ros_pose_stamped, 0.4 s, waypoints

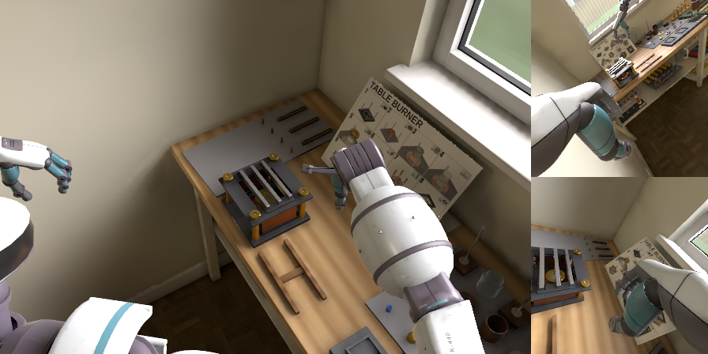R 625 -514 225, 1 1 -100, 100 -9 1, 50, tips 21 23 153, 34 93 155, 9 93 155. L 500 178 255, 1 0 -100, -50 86 -1, 58, tips 21 -19 153, 30 -97 154, 6 -97 155. Base. Camera -123 -447 1100, 66 10 -75, 15 -99 0
right_pose: {position: {x: 0.6251, y: -0.5141, z: 0.2245}, orientation: {x: -0.737, y: -0.676, z: -0.004, w: 0.000}}
right_gripper: {position: 0.0495}
right_thumb: {thumb_x: 0.0210, thumb_y: 0.0231, thumb_z: 0.1532}
right_index: {index_x: 0.0340, index_y: 0.0928, index_z: 0.1548}
right_middle: {middle_x: 0.0095, middle_y: 0.0933, middle_z: 0.1546}
left_pose: {position: {x: 0.5004, y: 0.1777, z: 0.2552}, orientation: {x: -0.261, y: 0.965, z: -0.003, w: 0.004}}
left_gripper: {position: 0.0579}
left_thumb: {thumb_x: 0.0215, thumb_y: -0.0190, thumb_z: 0.1533}
left_index: {index_x: 0.0298, index_y: -0.0974, index_z: 0.1544}
left_middle: {middle_x: 0.0060, middle_y: -0.0972, middle_z: 0.1546}
base: {forward: 0.0000, left: 0.0000, turn_left: 0.000}

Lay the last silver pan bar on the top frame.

finished: true
